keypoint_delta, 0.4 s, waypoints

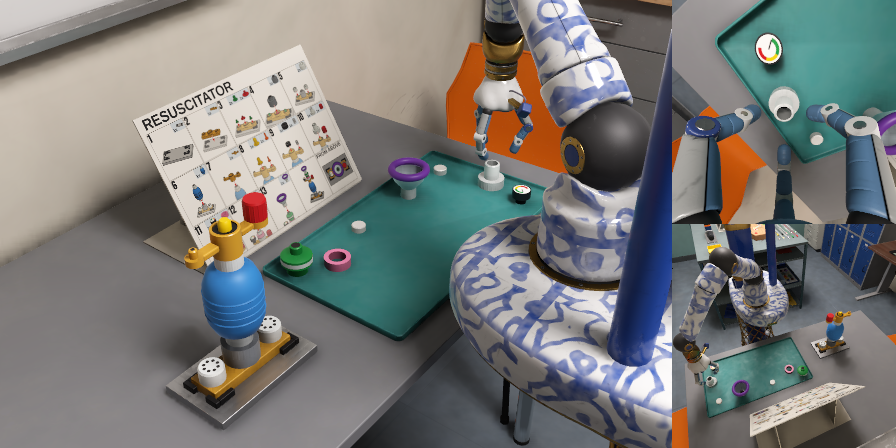R 285 740 1388, 0 100 1, -99 -1 15, 59, tips 0 -38 147, 32 19 146, -32 19 147. Base. Camera 833, -2 55 83, 100 3 0

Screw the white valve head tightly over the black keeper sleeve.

R500513500505500500496500501i500500500m500500500 B500500500
